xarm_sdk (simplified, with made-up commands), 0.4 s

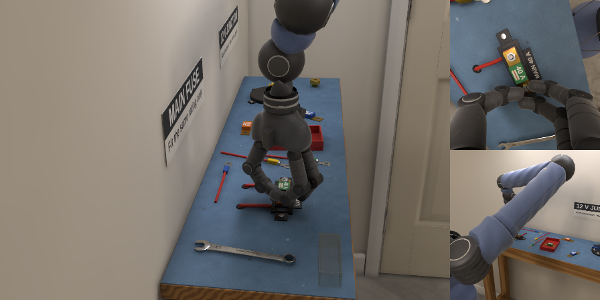R 703 36 23, 0 0 -100, -91 42 0, 0, tips 0 -13 159, 15 15 162, -15 -2 155. Camera 617 902 550, 19 -88 -44, -98 -19 -3
arm.set_servo_cartesian([702.9, 35.8, 23.1, 179.8, 0.0, -115.1])
arm.set_gripper_position(0)
arm.move_thumb(0.0, -13.3, 159.2)
arm.move_index(15.2, 14.8, 161.6)
arm.move_middle(-15.2, -1.5, 155.2)

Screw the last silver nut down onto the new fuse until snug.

arm.set_servo_cartesian([704.1, 36.6, 22.1, 179.7, -0.1, -133.0])
arm.move_thumb(0.0, 6.7, 144.8)
arm.move_index(15.2, -9.1, 148.6)
arm.move_middle(-15.2, -7.6, 151.1)
